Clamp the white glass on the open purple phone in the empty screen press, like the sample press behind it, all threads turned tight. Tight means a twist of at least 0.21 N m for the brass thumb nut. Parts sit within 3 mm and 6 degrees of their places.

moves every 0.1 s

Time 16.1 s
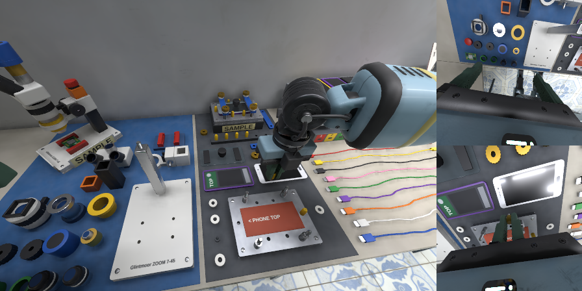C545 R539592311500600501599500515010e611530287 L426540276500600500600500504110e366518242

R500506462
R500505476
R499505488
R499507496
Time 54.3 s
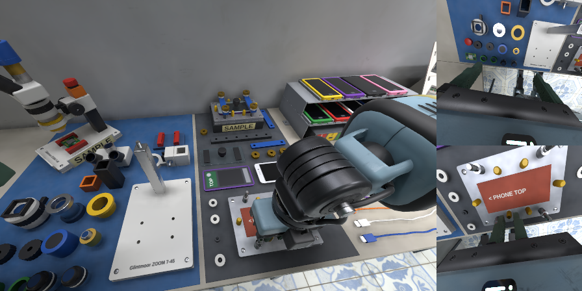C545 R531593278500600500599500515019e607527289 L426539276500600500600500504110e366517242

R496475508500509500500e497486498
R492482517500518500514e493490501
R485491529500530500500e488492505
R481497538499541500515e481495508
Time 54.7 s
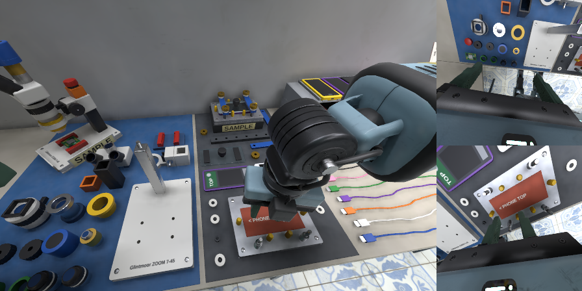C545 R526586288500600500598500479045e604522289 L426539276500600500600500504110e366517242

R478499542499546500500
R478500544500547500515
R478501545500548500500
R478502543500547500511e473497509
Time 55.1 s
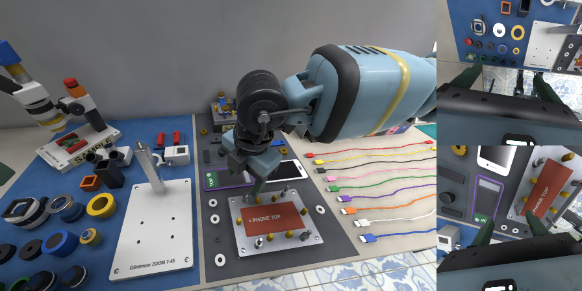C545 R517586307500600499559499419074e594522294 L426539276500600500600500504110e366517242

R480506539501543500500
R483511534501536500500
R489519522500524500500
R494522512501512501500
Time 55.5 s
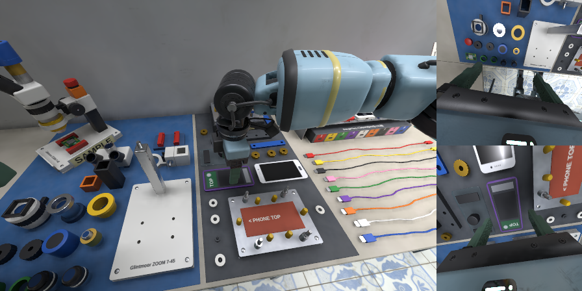C545 R511592319500600499517499401077e583524297 L426540276500600500600500504110e366517242

R498519504501505501500
R500512501501501500503
R500505500
hold
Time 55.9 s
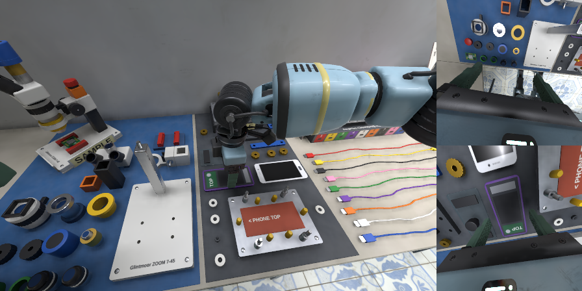C545 R510597320500600500515500401080e583527298 L426540276500600500600500504110e366517242

hold
R500500500
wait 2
R500504500499500500500
R500508500
R500513500
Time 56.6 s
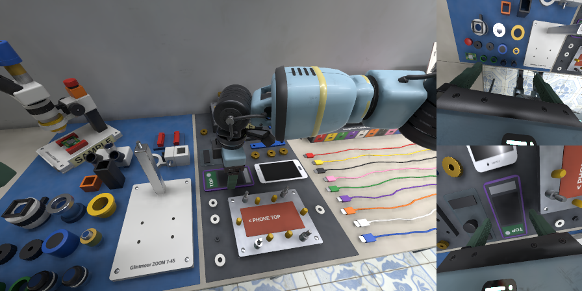C545 R510598320500600500515500401080e582528298 L426540276500600500600500504110e366517242

R500516500
R500514500
R500509500
R500505500
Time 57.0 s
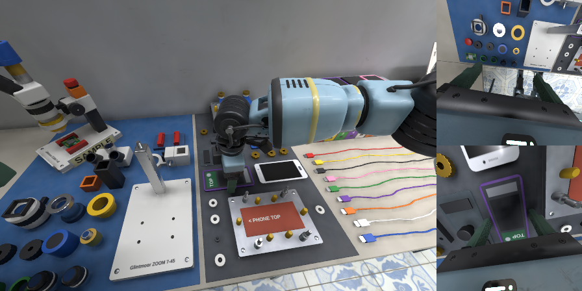C545 R510604320500600500515500401080e582531298 L426540276500600500600500504110e366517242

hold
hold
R500500500500500500484
hold
hold
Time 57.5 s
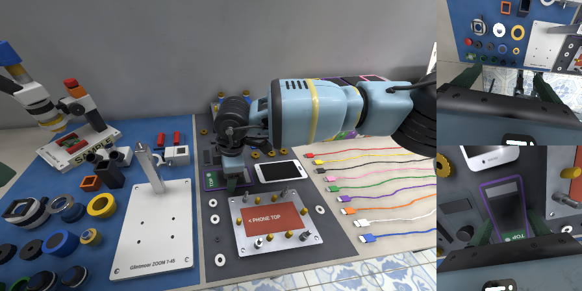C545 R510605320500600500515500401071e582531299 L426540276500600500600500504110e366517242

hold
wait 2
R500493500500500500490
R500485500
R501474499e502484497
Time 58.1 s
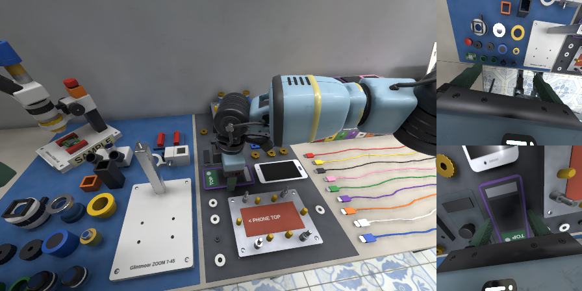C545 R510602320500600500515500401071e582530298 L426540276500600500600500504110e366517242

R503465496e505478495
R510464487
R518469477
R527479468
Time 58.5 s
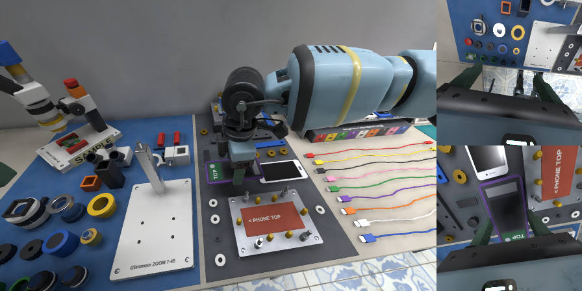C545 R515587315500600500515500401071e589521295 L426540276500600500600500504110e366518242

R532491462
R534497459
R533499459e536495481
R528501465e530494482
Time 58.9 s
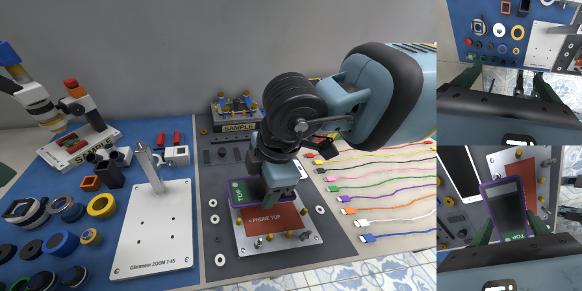C545 R529584297500600500515500401071e605518287 L426540276500600500600500504110e366518242

R522503473e522498486
R513508485e512506494
R505514494e504508500
R501515498
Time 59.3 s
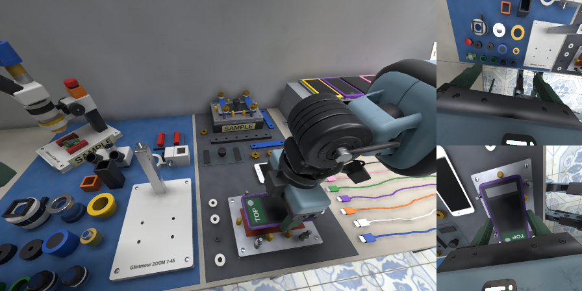C545 R535588290500600499515500401071e611519284 L426540276500600500600500504110e366518242

R500511500
R500509500
R500508500
R500506500
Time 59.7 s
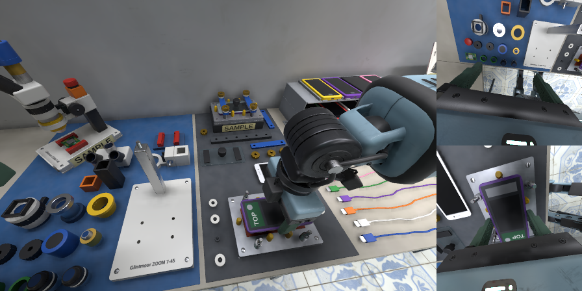C545 R535592290500600499515499401071e611522285 L426539276500600500600500504110e366517242

R500504500
R500502500
hold
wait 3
R500501500
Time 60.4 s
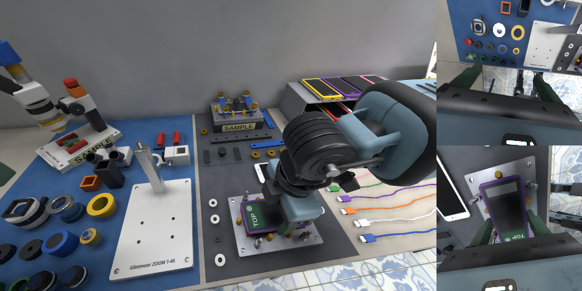C545 R535594290500600499515500401071e611523285 L426539276500600500600500504110e366517242

R500503500501500500500
R499505500
R499506500
R500509500
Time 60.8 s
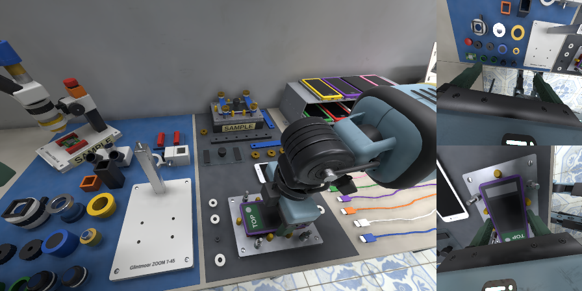C545 R535595290500600500515500401071e610524286 L426539276500600500600500504110e366517242

R500510500
R500508500
R500505500
R500503500
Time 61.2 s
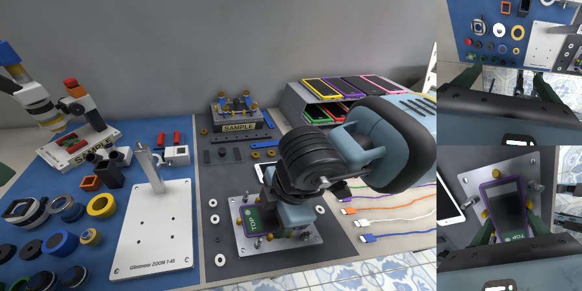C545 R535599289500600500515500401071e610526287 L426539276500600500600500504110e366517242

R500502500
hold
hold
R500502500500500500510
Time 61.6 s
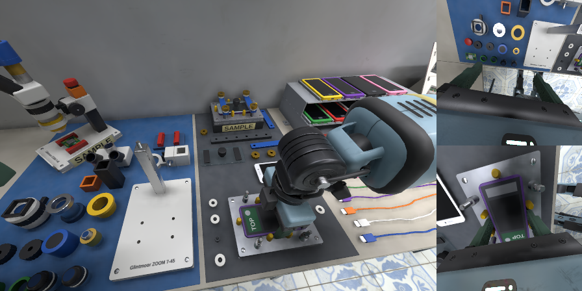C545 R535600289500600500515500401074e610526287 L426539276500600500600500504110e366517242

R500502501500500500507
hold
hold
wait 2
R500494500
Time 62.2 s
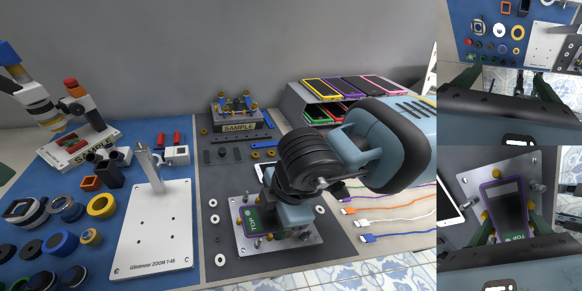C545 R535600290500600500515500401078e610526287 L426539276500600500600500504110e366517242

R501487501
R504477507e505485493
R507470517
R513474530
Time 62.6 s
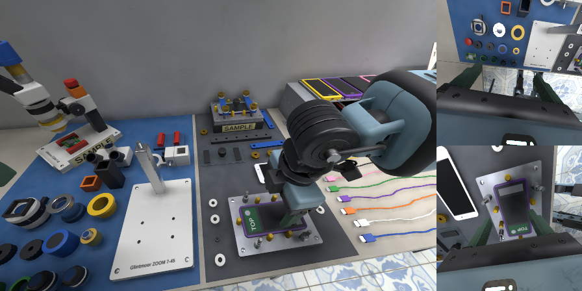C545 R537591294500600500515500401078e612521284 L426540276500600500600500504110e366517242

R517483540
R520492546
R520498547e503504499
R519500545e499501501
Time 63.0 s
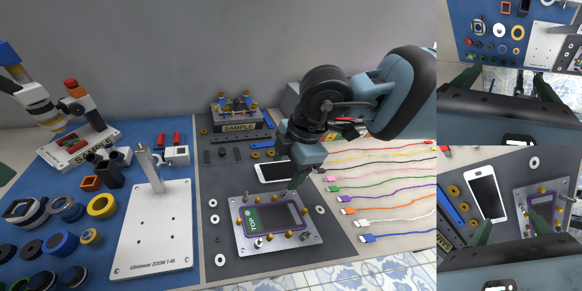C545 R546587315500600499515499401078e615522282 L426540276500600500600500504110e366518242

R517500540501500500503
R512503528
R507508516
R503516507
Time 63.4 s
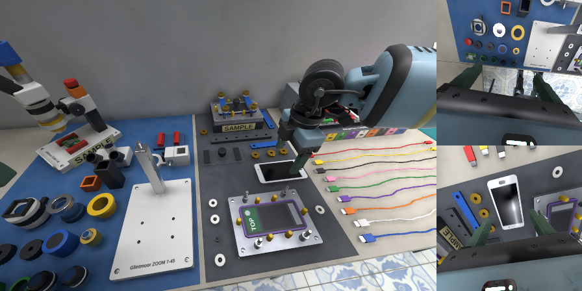C545 R551589326500600500515500401081e615524283 L426540276500600500600500504110e366518242

R500521502
R500518500
R500512500
R500506500
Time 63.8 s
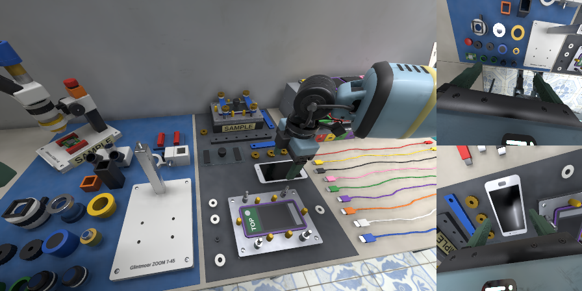C545 R551596326500600500515500401081e614528284 L426540276500600500600500504110e366518242

hold
hold
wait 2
R500503500
R500507500
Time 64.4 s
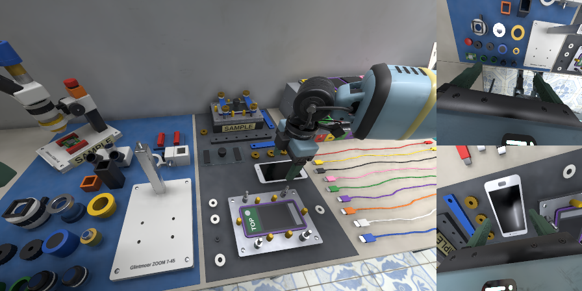C545 R551597326500600500515500401081e614528284 L426540276500600500600500504110e366518242

R500512500
R500515500
R500513500
R500508500
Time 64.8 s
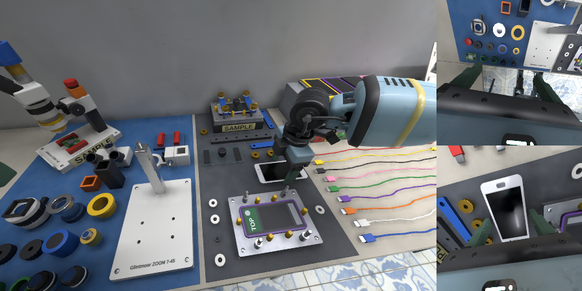C545 R551602326500600500515500401081e614531285 L426540276500600500600500504110e366518242

R500504500
hold
hold
R500500499500500500484
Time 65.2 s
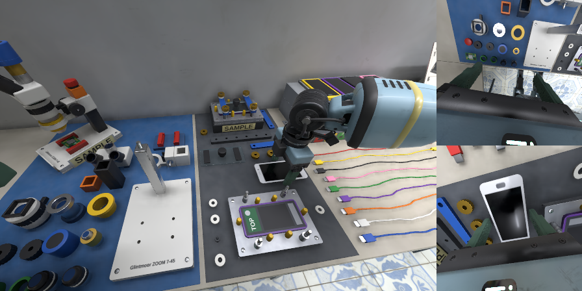C545 R551603326500600500515500401081e614531285 L426540276500600500600500504110e366518242

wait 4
R500500500500500500492
hold
hold
R500494500
R500486500
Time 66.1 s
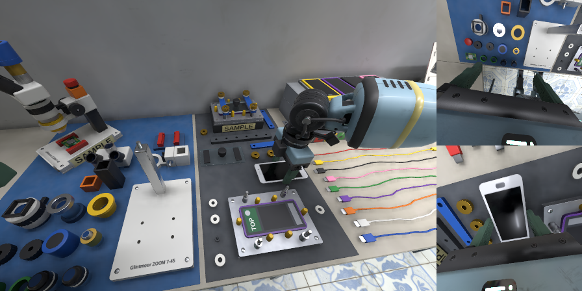C545 R551602326500600500515500401071e614531285 L426540276500600500600500504110e366518242

R500474499e500484497
R498465496
R493466485
R488474473
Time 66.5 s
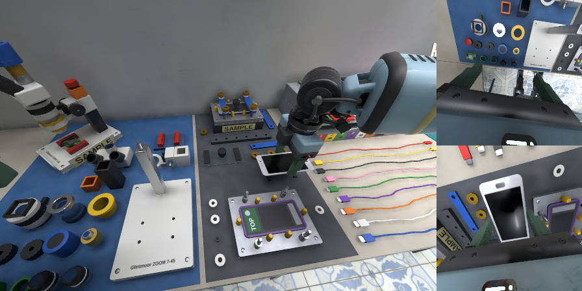C545 R550591324500600500515501401071e615525283 L426540276500600500600500504110e366518242

R484485462
R480494454
R479499451e495490500
R479499452
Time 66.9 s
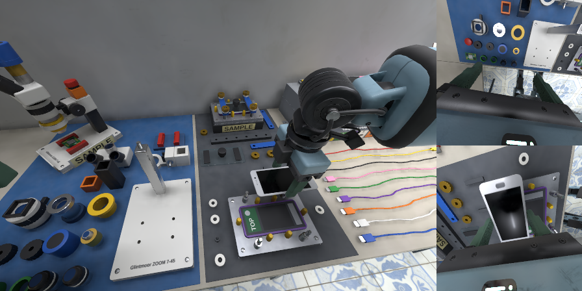C545 R541585304500600501515501401071e615520282 L426540276500600500600500504110e366518242

R482501459499500500500
R486503469
R492509482
R497514493
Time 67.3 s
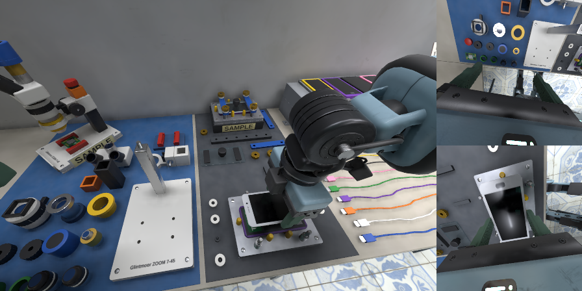C545 R535587290500600500515500401071e611519284 L426540276500600500600500504110e366518242

R499514498
R499511500
R500509500
R500508500
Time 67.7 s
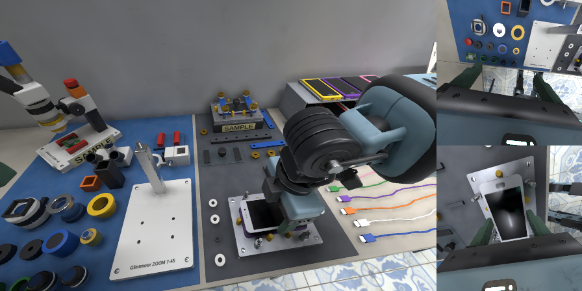C545 R535592289500600500515500401071e611522285 L426540276500600500600500504110e366518242

R500507500
R500505501
hold
hold
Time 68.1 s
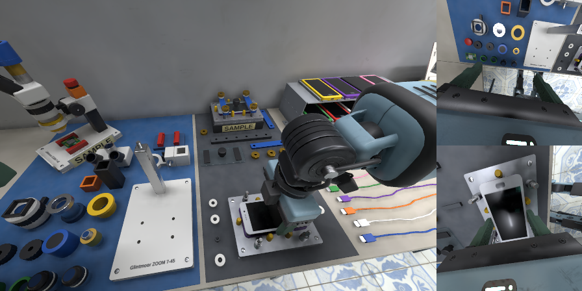C545 R535594290500600500515500401071e611523286 L426540276500600500600500504110e366518242

R500500500
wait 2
R500501500
R500503499
R501505499
R501506500
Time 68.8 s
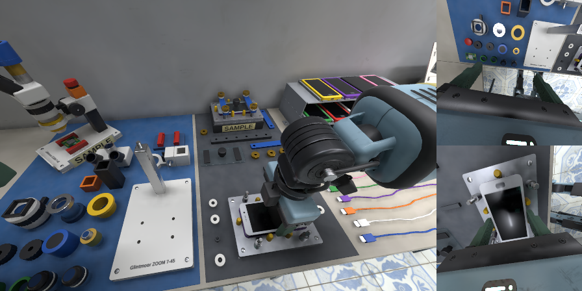C545 R535596289500600500515500401071e611524286 L426540276500600500600500504110e366518242

R500507500e498500501
R500507500
R500505501
R500504500
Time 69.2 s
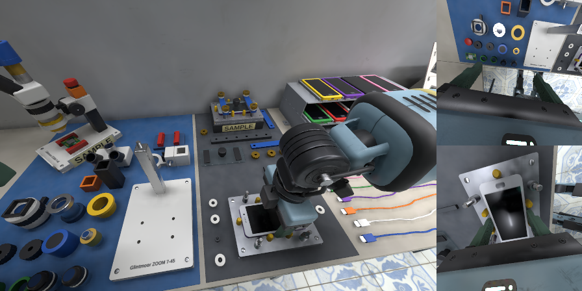C545 R535598290500600500515500401071e610524286 L426540276500600500600500504110e366517242

hold
hold
R500502500500500500510
R500502500500500500507
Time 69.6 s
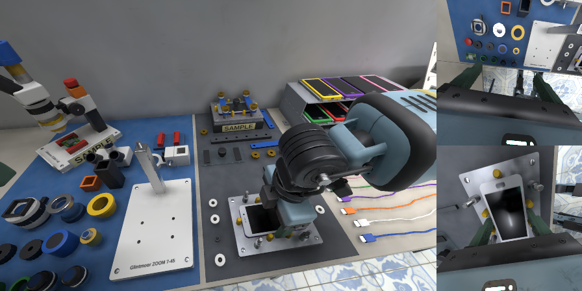C545 R535599290500600500515500401080e610524286 L426540276500600500600500504110e366517242

hold
hold
hold
hold
R500495500
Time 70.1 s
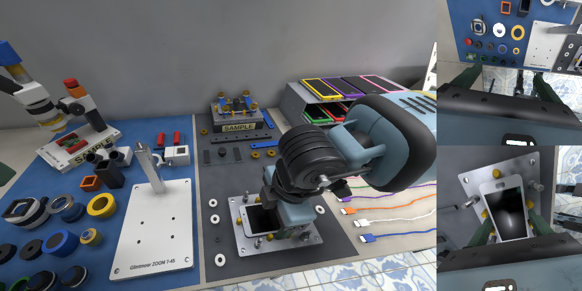C545 R535599290500600500515500401077e610525286 L426540276500600500600500504110e366517242

R499489502500500500497
R495480508
R490473517500500500494
R484476528
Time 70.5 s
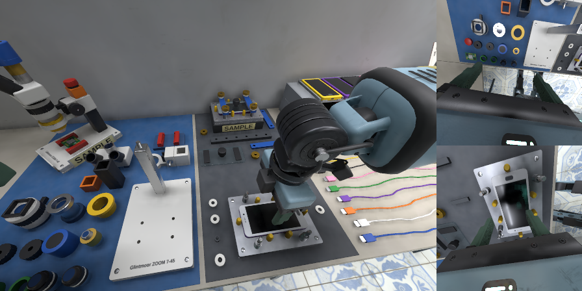C545 R532589295500600500515500401068e608521286 L426539276500600500600500504110e366517242

R480484537500500500494e477491510
R478493541
R476497543500501500493
R476500544
